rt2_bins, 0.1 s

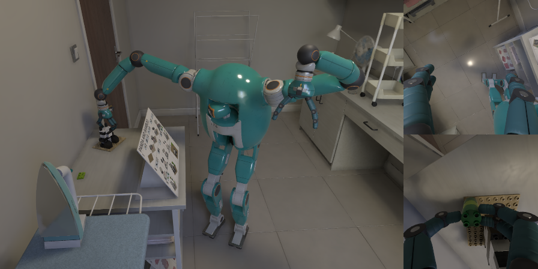R 262 -712 797, 0 1 -100, -12 99 1, 27, tips 0 -23 128, 12 20 130, -12 21 130. L 359 379 1152, 22 0 -97, 0 -100 0, 126, tips 0 75 145, 12 -74 147, -12 -74 147. Base. Camera 1335 498 1618, -77 -40 -49, -46 89 -1

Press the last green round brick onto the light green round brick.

0 128 128 133 128 128 128 182 128 125 128 128 131 128 128 131 128 128 128 128 128 128 128 0 128 128 128 128 128 128 128 128 128 128 128 128
